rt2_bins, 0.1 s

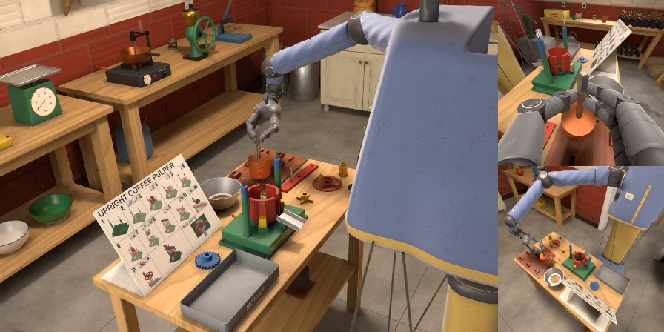R 761 -480 209, -15 88 -45, 99 17 -1, 7, tips 0 -16 176, 15 13 178, -15 14 177. Base. Camera -177 1094 1057, 47 -75 -47, -86 -50 -6

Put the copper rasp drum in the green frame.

0 128 132 136 128 128 128 255 128 128 128 128 128 128 128 128 128 128 128 128
